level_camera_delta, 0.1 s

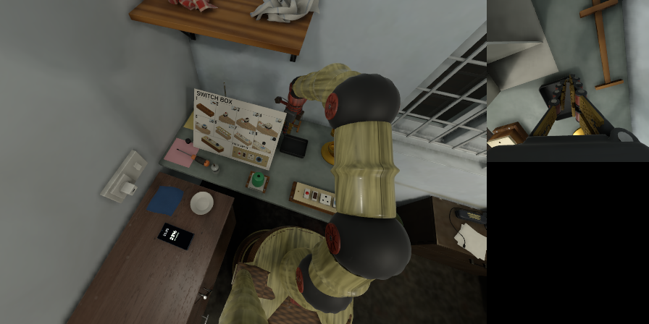R 219 777 569, 0 100 1, 58 -1 81, 7. Base. Camera 851, 0 89 45, 100 0 0

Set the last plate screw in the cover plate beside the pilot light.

R541487470500500500493 B500500500
